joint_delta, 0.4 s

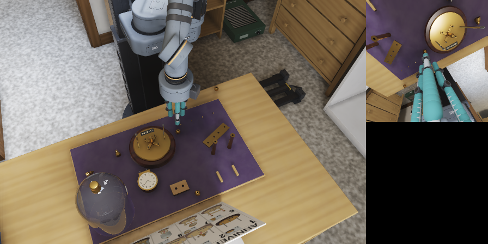R joints -55 86 28 96 -18 65 -60, 473 -71 125, 0 0 -100, 19 -98 0, 31. Torso joints 730. Base. Camera 1005 -293 975, -49 23 -84, 41 91 0

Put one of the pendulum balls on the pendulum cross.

R467528565530537387538500 T497
